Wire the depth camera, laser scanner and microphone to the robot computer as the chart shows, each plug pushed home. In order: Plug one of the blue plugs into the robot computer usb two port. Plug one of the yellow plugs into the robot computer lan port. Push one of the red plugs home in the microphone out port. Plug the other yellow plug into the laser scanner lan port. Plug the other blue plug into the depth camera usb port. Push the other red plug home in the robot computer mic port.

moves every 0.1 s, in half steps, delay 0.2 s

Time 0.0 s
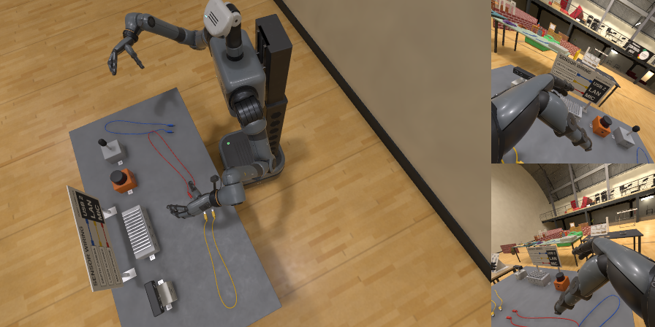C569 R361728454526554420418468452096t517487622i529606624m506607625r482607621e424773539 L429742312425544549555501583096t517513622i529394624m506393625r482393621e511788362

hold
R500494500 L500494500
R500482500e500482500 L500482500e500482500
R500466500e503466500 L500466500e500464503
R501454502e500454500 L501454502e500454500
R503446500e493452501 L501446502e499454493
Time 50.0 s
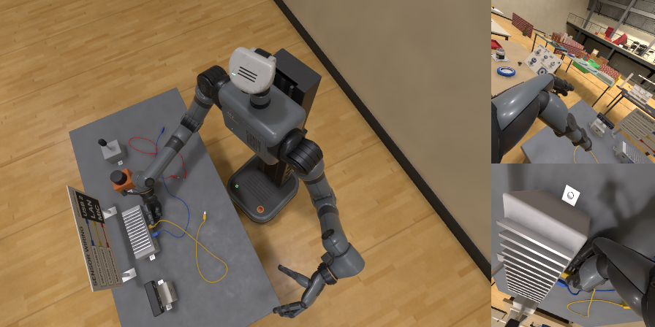C569 R379810297526509404500600510005t516534624i524557626m506554625r486543556e427767408 L517721233411544511513501599096t517513622i529394623m506393625r482393621e569767315

R498504507t501491500i501510499m500513500
R496506514t500492500i501506499m500513500
R493508526t500497500i500502500m500513501
R495506535m500513501
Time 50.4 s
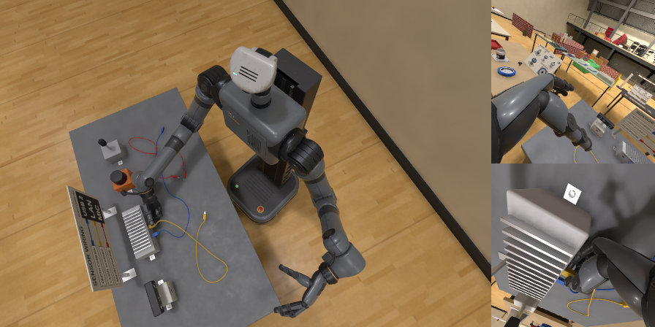C569 R379809296526509404500600509018t517529624i525566624m506560624r487540566e427767408 L518721233411544511513501599096t517513622i529394623m506393625r482393621e569767315

R508498538t500501500i500499500m500513501
R523488538i500499500m500512501
R539476535m500508501
R547468529m500503501
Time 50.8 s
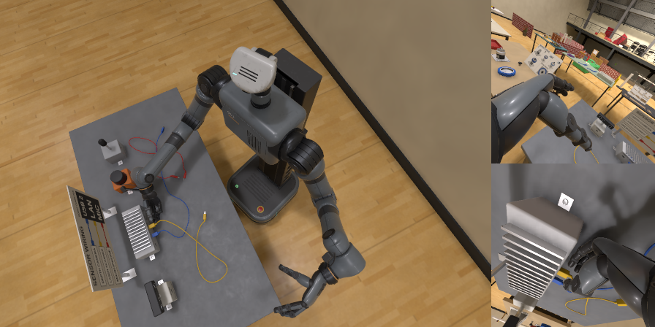C569 R378808301526510404500600510025t517526624i525568624m506566623r487540566e428768413 L518721233411544511513501599096t517513622i529394623m506393625r482393621e569767315

R539470520m500495501
R526482513m500492500
R512492505e503498513
Re498498507
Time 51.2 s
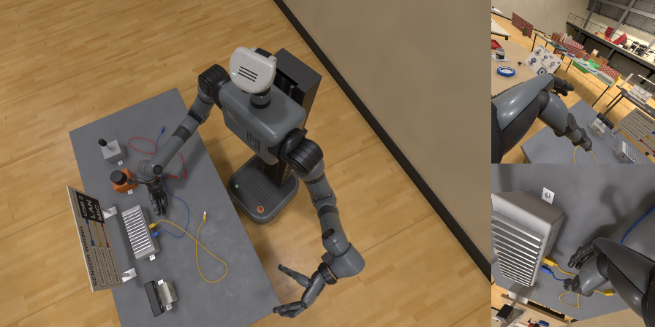C569 R387802308526510404500599510028t517526623i525567624m506574625r487540566e434770422 L518721233411544511513501599096t517513622i529394623m506393625r482393621e569767315

hold
Rm500499500
hold
Rt500496501i501506502m500496498
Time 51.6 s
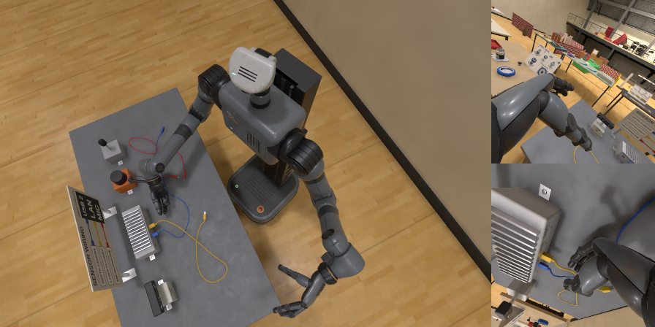C569 R389801309526510404500600510025t517526623i525567624m506568625r487540566e434770423 L517721233411544511513501599096t517513622i529394623m506393625r482393621e569767315

R500500500t500484502i502518503m500484486
Rt500471501i503529501m500479470
Rt500468498i503530497m500483460
Rt500476496i502520496m500493467
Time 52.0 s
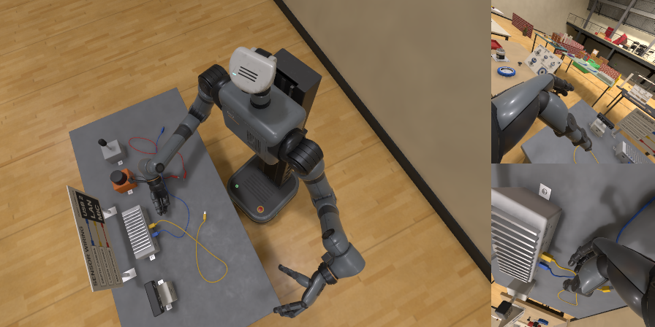C569 R389801309526510404500600510030t517521625i526575627m506561620r487540566e434770423 L518721233411544511513501599096t517513622i529394623m506393625r482393621e569767315

Rm500498484
Rm500499494
Rm500500497
hold
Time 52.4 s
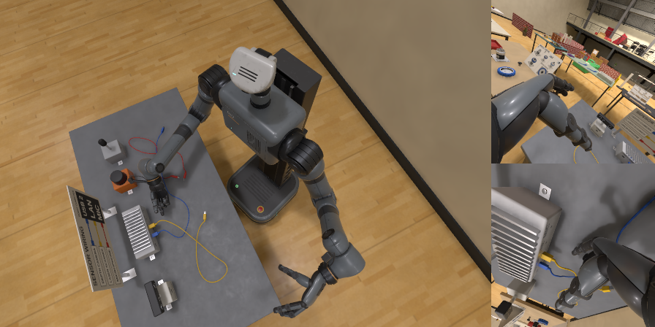C569 R389801309526510404500600510069t517489622i529605624m506544578r487540566e434770423 L518721233411544511513501599096t517513622i529394623m506393625r482393621e569767315

hold
hold
R499500506498496504500t500509502i499492502
R499502511496488511500t500514502i499487502
R498502520495480519500t500516498i498485499
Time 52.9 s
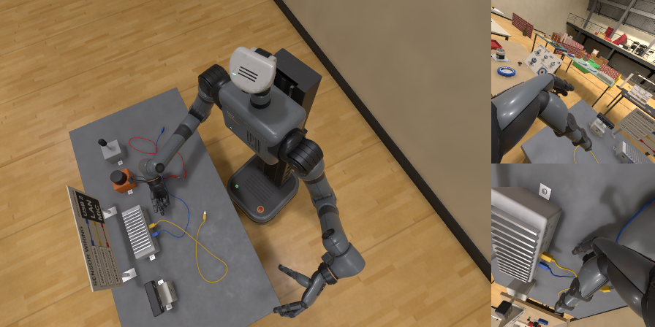C569 R389801309527509404500600510071t517488622i529605624m506544575r487540566e434770423 L518721233411544511513501599096t517513622i529394623m506393625r482393621e569767315

R496504527493470529500t500512494i499489495
R495506538489460540500t500511488i499490489
R494506546487452547500t500512487i499489486
R495504551486446553500t500511490i499489489
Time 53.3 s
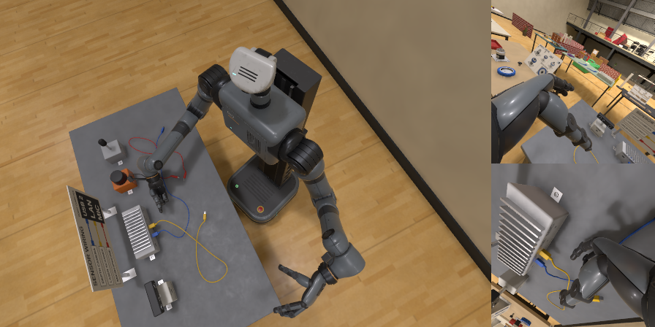C569 R389801314542511410480598503042t517507620i527586622m506544575r487540566e432769427 L518721233411544511513501599096t517513622i529394623m506393625r482393621e569767315

R495504551486444555500t500510495i499490495
R496504549486444555500t500507498i499490499
R498504551486442555500i499495500
R498504551486442555500i499495500
